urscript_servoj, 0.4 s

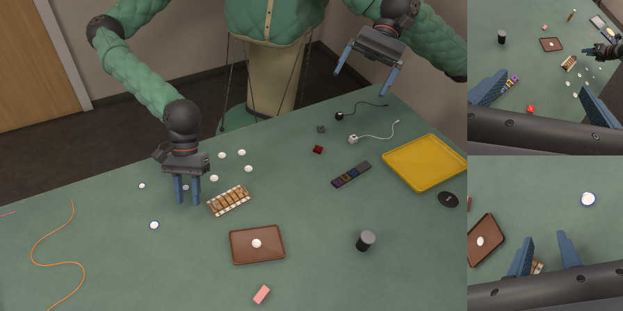R joints 78 15 -81 81 -125 65 64, 952 145 59, 52 28 -81, 15 -96 -23, 36. L joints -3 66 28 143 63 -77 -134, 579 441 266, 81 -14 -57, -2 -98 22, 110. Torso joints 568. Camera 1319 444 766, -59 -28 -76, -42 91 0
servoj([1.3623, 0.2703, -1.4206, 1.4205, -2.1830, 1.1307, 1.1194]) # right
rq_move(172) # right
servoj([-0.0488, 1.1444, 0.4870, 2.4890, 1.0937, -1.3420, -2.3376]) # left
rq_move(0) # left
set_torso([0.568])

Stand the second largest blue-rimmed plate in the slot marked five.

servoj([1.3224, 0.3623, -1.4590, 1.4367, -2.4426, 0.8272, 0.9597]) # right
servoj([-0.0505, 1.1430, 0.4889, 2.4882, 1.0939, -1.3426, -2.3393]) # left
